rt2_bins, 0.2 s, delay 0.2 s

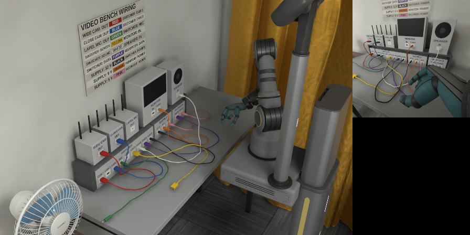R 298 -129 138, 0 68 -73, 100 1 0, 18, tips 13 18 104, 13 61 105, 5 37 62. Base. Camera -394 1396 1174, 46 -72 -52, -84 -54 0

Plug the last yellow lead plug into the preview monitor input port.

0 128 129 128 128 128 128 199 128 128 128 128 128 128 128 128 128 128 174 128
